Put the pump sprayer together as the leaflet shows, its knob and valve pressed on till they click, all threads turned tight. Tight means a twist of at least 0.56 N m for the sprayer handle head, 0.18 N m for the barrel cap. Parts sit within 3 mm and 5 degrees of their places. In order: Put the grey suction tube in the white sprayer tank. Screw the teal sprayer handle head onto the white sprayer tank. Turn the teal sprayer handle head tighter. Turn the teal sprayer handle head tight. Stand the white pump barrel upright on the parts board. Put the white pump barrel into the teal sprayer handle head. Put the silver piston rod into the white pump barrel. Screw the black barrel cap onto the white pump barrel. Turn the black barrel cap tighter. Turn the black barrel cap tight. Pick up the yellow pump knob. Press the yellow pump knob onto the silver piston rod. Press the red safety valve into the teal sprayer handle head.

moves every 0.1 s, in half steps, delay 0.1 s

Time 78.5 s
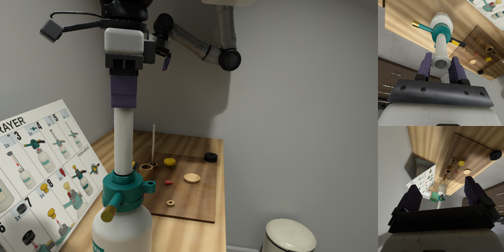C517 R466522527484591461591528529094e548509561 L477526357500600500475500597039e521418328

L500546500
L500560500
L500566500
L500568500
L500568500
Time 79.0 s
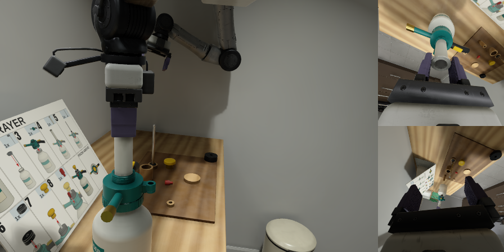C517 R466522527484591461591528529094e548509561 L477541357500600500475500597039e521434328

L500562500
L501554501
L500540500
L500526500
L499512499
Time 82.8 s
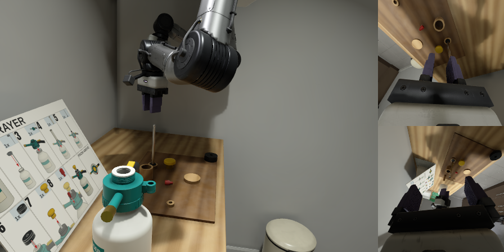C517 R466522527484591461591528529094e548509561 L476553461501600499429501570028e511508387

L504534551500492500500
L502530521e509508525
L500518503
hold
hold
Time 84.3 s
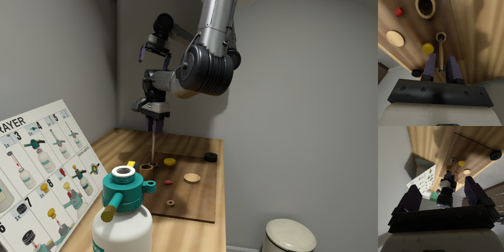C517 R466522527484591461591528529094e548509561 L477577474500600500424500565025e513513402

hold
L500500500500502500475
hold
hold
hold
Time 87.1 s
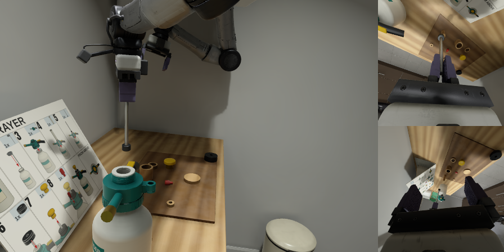C517 R466522527484591460591528529094e548509561 L467534409500600501475499597009e510466340

L534456400500526500500
L534458397500526500500
L529462396500526500500
L524470393500526500500
L519478392500526500500
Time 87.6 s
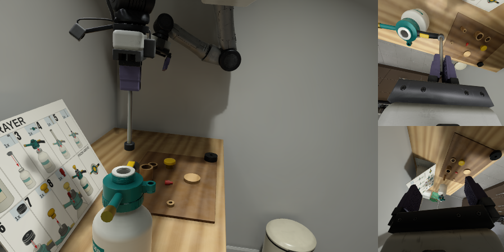C517 R466522527484591460591528529094e548509561 L475522382500600501499499600009e520429328

L514484395499524499500
L508490404499520499500
L502496431499516501500
L500500456499510501500
L499500480
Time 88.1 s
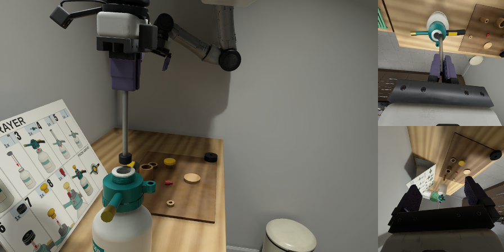C517 R466522527484591461591528529094e548509561 L477519359500600501517499599009e522412328

L500500492500502500500
hold
L500500500
L500500503
L500508503500500497500
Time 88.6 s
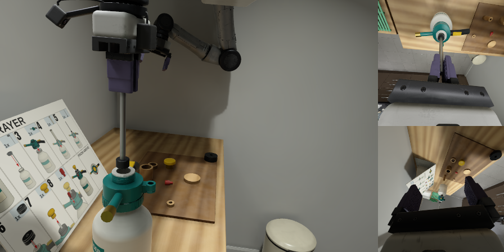C517 R466522527484591461591528529094e548509561 L477520357500600501520500598009e522411328

L503516503498500496500
L501522501
L501520501
L500512500
L500504500
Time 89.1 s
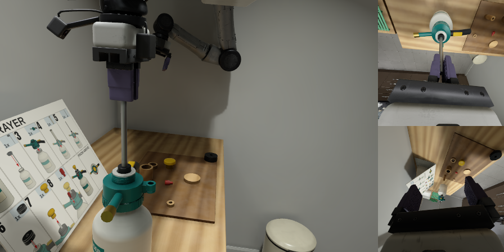C517 R466522527484591461591528529094e548509561 L477524357501600500520500598009e522416328

L500500500500500497500
hold
hold
L501512501
L501526501
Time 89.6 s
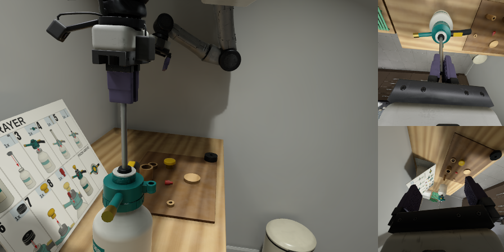C517 R466522527484591461591528529094e548509561 L477524357502600500520500598009e521417328

L503544500
L501556499
L500564500
L500566500
L501566501
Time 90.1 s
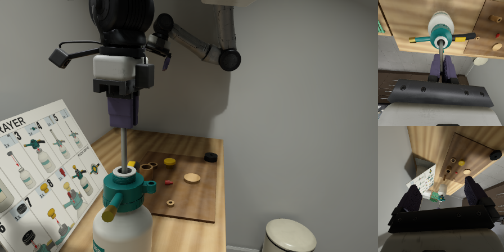C517 R466522527484591461591528529094e548509561 L477538357502600500520500598009e520431328

L501562501
L501552501
L500538500
L500526500
L500518500
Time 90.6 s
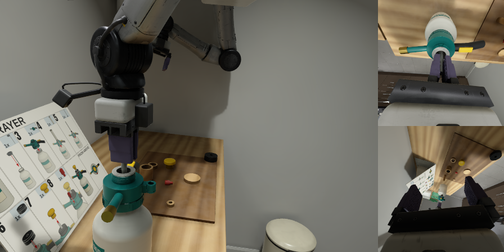C517 R466522527484591461591528529094e548509561 L477552357503600500520500598009e520443330

L500510500
hold
hold
L501502501500500500517
hold
hold
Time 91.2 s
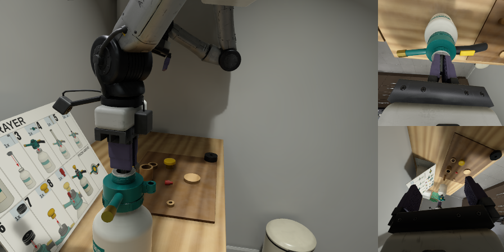C517 R466522527484591461591528529094e548509561 L477554357502600500520500598010e520444330

hold
hold
hold
hold
hold
L499486499
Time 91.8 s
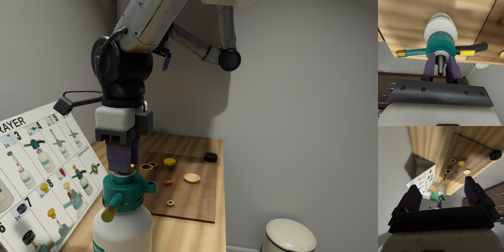C517 R466522527484591461591528529094e548509561 L478554357502600500520500598026e520444330

L500470500500500500540
L499452501500498500540
L495444511500498500540
L479460537500494500540
L464484565500490500539
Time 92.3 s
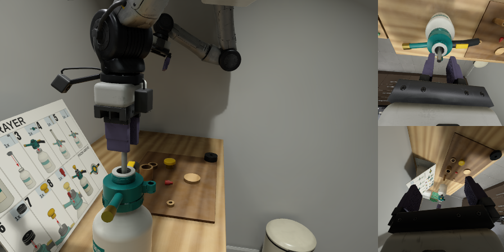C517 R466522527484591460591528529094e548509561 L476543360502600499517500598038e520437329

L452498589503486500500
L449500598501484501500
L461504603500484500500
L478508608500482500500
L498512610500482500500
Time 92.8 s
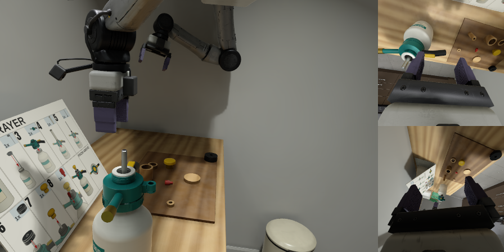C517 R466522527484591461591528529094e548509561 L465543386502600501503499600068e514457335

L516514611500482500500
L532518607500482500500
L543520603500482500500
L553520599500482500500
L557520594500484500500
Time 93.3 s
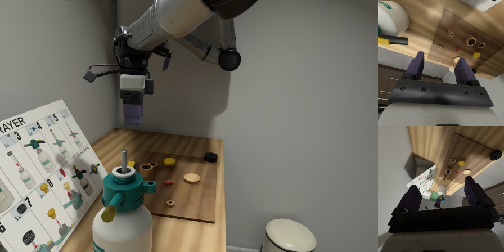C517 R466522527484591461591528529094e548509561 L474548415501600501486500599068e513478347

L561522593500484500500
L559522594500484500500
L559520594500484500500
L561520593500484500500
L561522593500484500500e542560578
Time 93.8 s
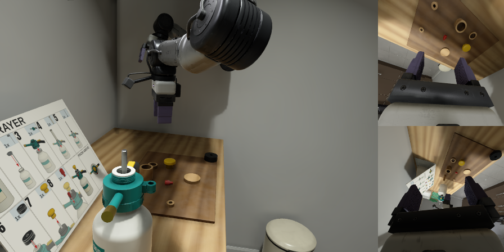C517 R466522527484591461591528529094e548509561 L490553440501600501471500596068e520496364

L561524593500484500500
L559528592500484500500
L559530589501484501500
L561534587501484501500
L561538587500484500500
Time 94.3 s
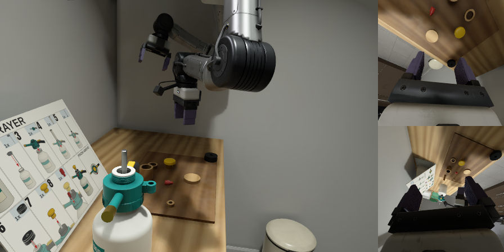C517 R466522527484591461591528529094e548509561 L506561464500600501457499590068e531508386

L558542587500484500500
L558548585500484500500
L559554580500484500500
L556556578500484500500
L555558576500484500500
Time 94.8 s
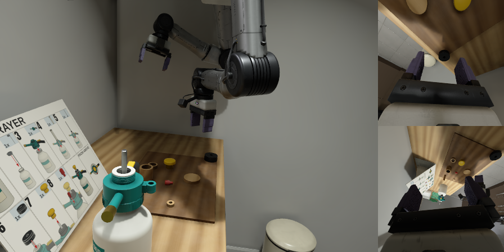C517 R466522527484591461591528529094e548509561 L522575486500600500444500583068e541513408

L553562572501486501500
L547568561501488501500
L535568547500490500500
L519554526500494500500
L507536510
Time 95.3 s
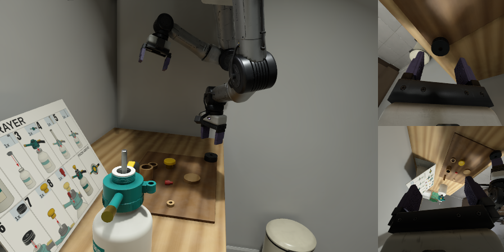C517 R466522527484591461591528529094e548509561 L532592501500600500435500576068e545513427

L500518500
L500506500
hold
hold
L501514499
L501530499
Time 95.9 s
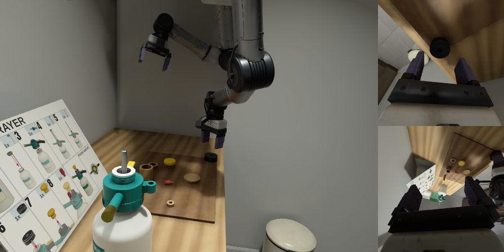C517 R466522527484591461591528529094e548509561 L533595501500600500435499576068e544513428

L501548499
L501558499
L501552499
L500536500
L500518500
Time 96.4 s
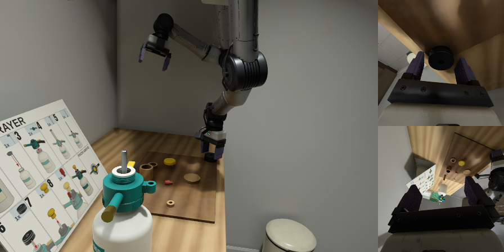C517 R466522527484591461591528529094e548509561 L533606501500600500435500576068e541513434

hold
L500500500
L500500500500500500473
hold
hold
hold
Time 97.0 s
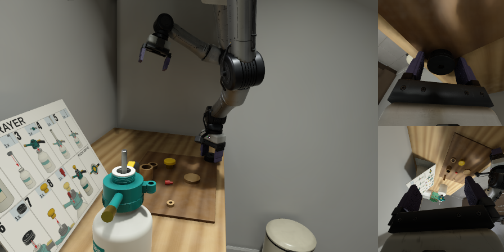C517 R466522527484591461591528529094e548509561 L533609501500600500435500576061e540513436

hold
hold
hold
hold
L500488500
L498472496500498500500
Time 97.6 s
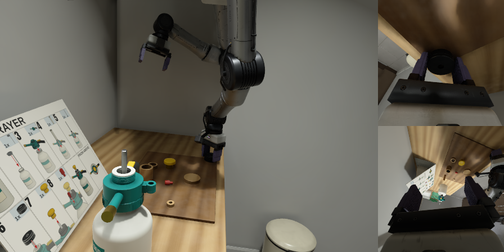C517 R466522527484591461591528529094e548509561 L533608501500600500435499576053e540513435

L492456476499490499500
L484446452499480499500
L474442429500470500500
L468444418500464500500
L466446410499462501500
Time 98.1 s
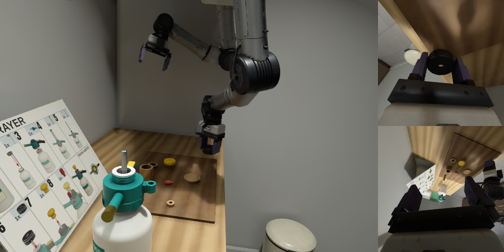C517 R466522527484591460591528529094e548509561 L528594487500600501421500562053e547513416

L466446410499462501500
L466444410500460500500
L465446412500460500500
L465446412499462501500
L465446409499462501500e526468434
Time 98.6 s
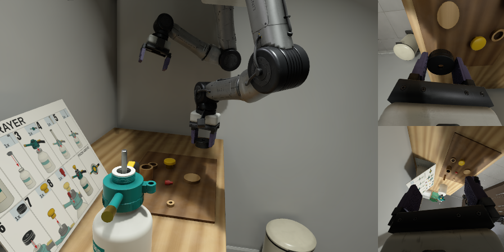C517 R466522527484591461591528529094e548509561 L520580467500600501406500534053e552508398

L466446408500460500500
L466446408500460500500
L465448409499462499500
L465450409499462499500
L465450409499460501500
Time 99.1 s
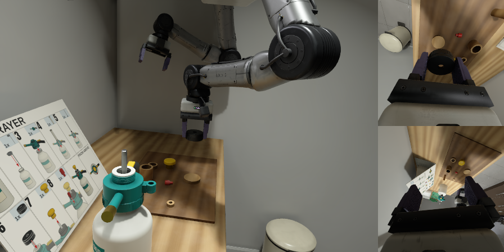C517 R466522527484591461591528529094e548509561 L511566443500600501400500499053e557499381

L465450409499462501500
L466450410500462500500
L465450409500462500500
L465452409500462500500e506456450
L465452409500462500500
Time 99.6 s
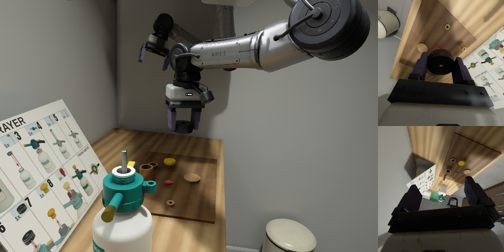C517 R466522527484591461591528529094e548509561 L500551416500600501408500460053e559485362

L466454410499462499500
L466454408497462500500
L465454406499462501500
L465454406500462500500e500450465
L465460406500462500500
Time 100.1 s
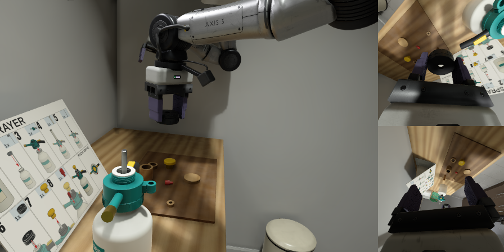C517 R466522527484591460591528529094e548509561 L491538391500600500428500431053e559471350

L463466408500462500500
L463474405500462500500
L463480405500464500500
L468486409497466500500
L469492419497470500500
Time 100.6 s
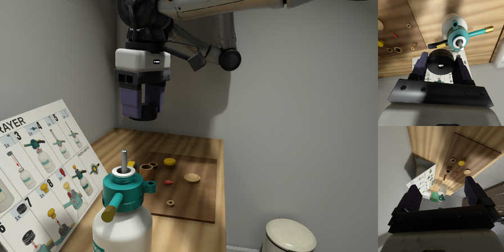C517 R466522527484591461591528529094e548509561 L481531366500600500456500410053e558465346

L477496440500476500500e492508500
L486500462500486500500
L494502483
L497500494499498501500
hold
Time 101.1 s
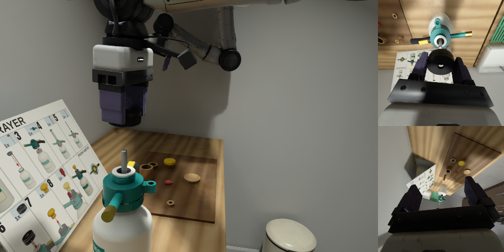C517 R466522527484591461591528529094e548509561 L478531356499600500467500406053e557466345

hold
L500514503
L499532504
L499554504
L499568504499500499500
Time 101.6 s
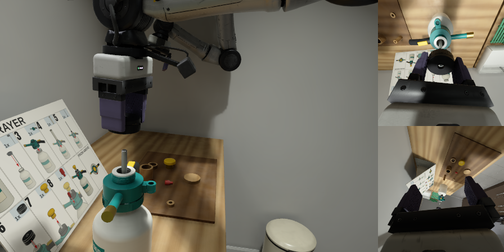C517 R466522527484591461591528529094e548509561 L477538357499600500467500406053e556469347

L500560503
L500544500500500500500
L500530500
L500522500
hold
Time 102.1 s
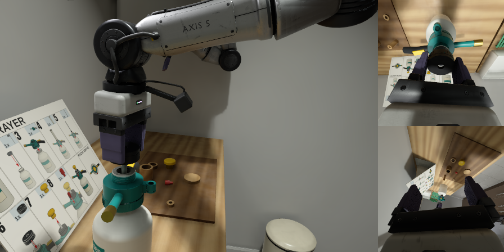C517 R466522527484591461591528529094e548509561 L477549357500600500467500406053e554474350

L500502500
hold
hold
L500512500
L500524500
L500530500
